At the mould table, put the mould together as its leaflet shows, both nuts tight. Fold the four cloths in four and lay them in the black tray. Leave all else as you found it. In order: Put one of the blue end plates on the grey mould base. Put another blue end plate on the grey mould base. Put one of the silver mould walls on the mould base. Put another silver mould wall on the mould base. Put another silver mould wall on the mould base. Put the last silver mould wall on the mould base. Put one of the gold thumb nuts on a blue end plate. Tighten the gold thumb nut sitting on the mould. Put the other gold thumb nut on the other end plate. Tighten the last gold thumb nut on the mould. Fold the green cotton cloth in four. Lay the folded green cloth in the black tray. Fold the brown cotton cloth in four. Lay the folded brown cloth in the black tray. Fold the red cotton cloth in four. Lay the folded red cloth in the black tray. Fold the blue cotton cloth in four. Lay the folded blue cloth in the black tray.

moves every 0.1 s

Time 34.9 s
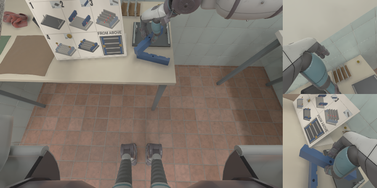C569 R511604367501600500425500566019t522541653i530580654m506581654e634523306 L500490419500600501499501400119t522514652i530370654m506370654e433511337 E500569

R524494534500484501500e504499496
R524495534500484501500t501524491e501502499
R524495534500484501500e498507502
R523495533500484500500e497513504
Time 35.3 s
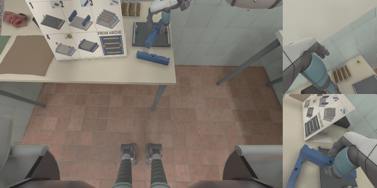C569 R520603381500600500412500548019t521541653i530580654m506581654e635524305 L500490419500600501499501400119t522514652i530370654m506370654e433511337 E500569

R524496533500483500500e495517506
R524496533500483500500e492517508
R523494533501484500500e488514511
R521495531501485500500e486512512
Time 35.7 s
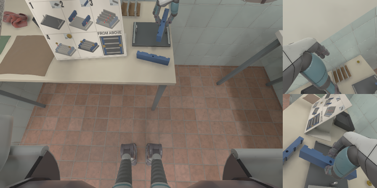C569 R530603394500600500404500526019t521541653i530580654m506581654e632531308 L500490419500600501499501400119t522514652i530370654m506370654e433511337 E500569

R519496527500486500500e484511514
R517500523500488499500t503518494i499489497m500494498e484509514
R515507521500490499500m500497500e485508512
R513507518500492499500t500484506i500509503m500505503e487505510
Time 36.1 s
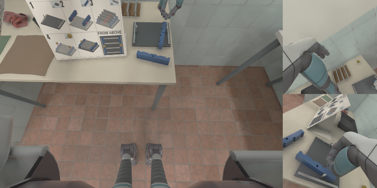C569 R537602405499600500400499509000t522558648i529571652m506573651e626535314 L500490419500600501499501400119t522514652i530370654m506370654e433511337 E500569

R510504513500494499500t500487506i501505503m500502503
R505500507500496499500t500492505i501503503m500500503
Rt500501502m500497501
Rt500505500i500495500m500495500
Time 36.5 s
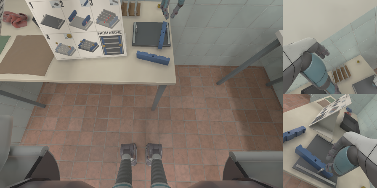C569 R540603408500600500400500503007t522547654i530575655m506574655e623536316 L500490419500600501499501400119t522514652i530370654m506370654e433511337 E500569

Rt500505500i500494500m500494500
Ri500494500m500494500
R499502499t500494500i500500499m500501500
R497505496500502500500t500490500i500505500m500507500
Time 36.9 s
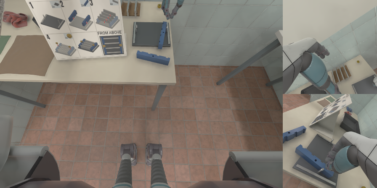C569 R540603408500600500400500503000t522550654i530569655m506568655e623536316 L500490419500600501499501400119t522514652i530370654m506370654e433511337 E500569

R495509493500504500500t500487500i500509500m500511500
R493512490500506500500t500487500i500511500m500511500
R491515488500508500500t500488500i500511500m500511500
R490518487500509500500t500490500i500509500m500509500
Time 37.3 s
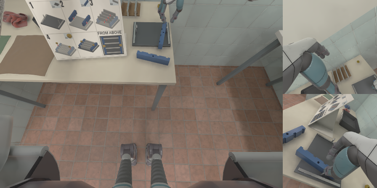C569 R537608404500600500401500511026t521535654i530581655m506581655e626537314 L500490419500600501499501400119t522514652i530370654m506370654e433511337 E500569

R490519488500508501500e508502493
R492519490500506501500
R494518493501504500500
R496518495
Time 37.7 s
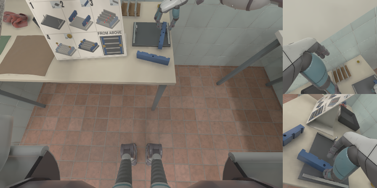C569 R534616400500600500402500520037t521529654i530587655m506587655e628539312 L500490419500600501499501400119t522514652i530370654m506370654e433511337 E500569

R498515498
R500512499
R500509500
R500505500
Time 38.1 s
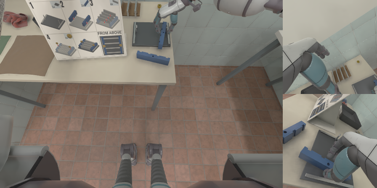C569 R533621400500600500402500520038t521529654i530587655m506587655e628542312 L500490419500600501499501400119t522514652i530370654m506370654e433511337 E500569

hold
hold
R500502500
R500506500
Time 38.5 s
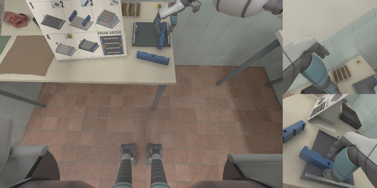C569 R533622400500600500402500520038t521529654i530587655m506587655e628542312 L500490419500600501499501400119t522514652i530370654m506370654e433511337 E500569

R500509500
R500510500e499502501
R500509500e499501501
R500508500
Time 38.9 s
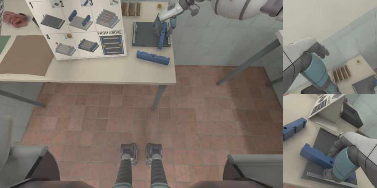C569 R533626399500600500402500520038t521529654i530587655m506587655e627543312 L500490419500600501499501400119t522514652i530370654m506370654e433511337 E500569

R500506500
R500506500
hold
hold
